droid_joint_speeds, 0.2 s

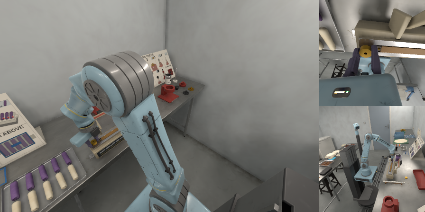R joints -15 12 -3 118 -15 58 157, 449 84 81, 1 0 -100, 32 -95 0, 26. Torso joints 401. Base. Camera -1 121 550, 53 -58 -62, -74 -68 0

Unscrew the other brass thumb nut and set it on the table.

[0.09, 0.02, 0.11, -0.03, -0.03, 0.01, -0.67, 1.00, 0.000, 0.000, 0.000, 0.00]
